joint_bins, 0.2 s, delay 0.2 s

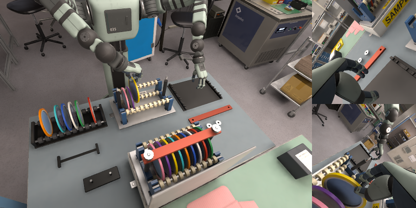R joints 133 19 31 88 -8 -47 -76, 515 -50 218, -1 5 -100, -1 100 5, 3, tips 13 31 104, 20 46 106, 6 47 105, -8 35 50. L joints 132 47 31 106 35 10 -38, 553 297 117, 0 -1 -100, -100 0 0, 41, tips 12 -13 104, 20 -66 105, 5 -66 105, -8 -34 55. Torso joints 766. Base. Camera 1041 -228 734, -55 32 -77, 41 91 9

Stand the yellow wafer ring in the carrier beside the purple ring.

128 128 128 128 129 128 127 0 128 128 128 128 128 128 128 128 128 128 128 128 128 128 128 128 128 127 128 131 128 128 128 128 128 128 128 128 128 128 128 128 127 128 128 128
